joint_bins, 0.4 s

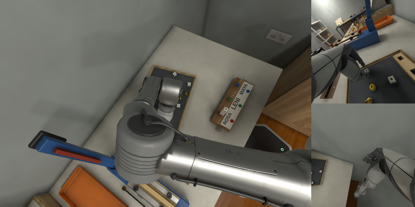R joints 108 49 -65 87 -100 92 -118, 623 -40 461, 0 0 -100, 100 0 0, 104, tips 9 -10 133, 25 112 135, 7 113 135, -11 113 131. L joints 91 61 -123 96 -93 86 -3, 498 421 45, 6 16 -99, 57 -82 -10, 13, tips 15 -30 134, 16 -72 136, 7 -46 80, -11 -44 71. Torso joints 708. Camera 331 442 778, 34 -12 -93, -63 -77 -13

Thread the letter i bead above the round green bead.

128 128 128 128 128 128 128 255 128 128 128 128 128 128 128 128 128 128 128 128 121 125 128 123 127 124 130 10 129 123 128 129 134 128 128 128 128 128 128 128 128
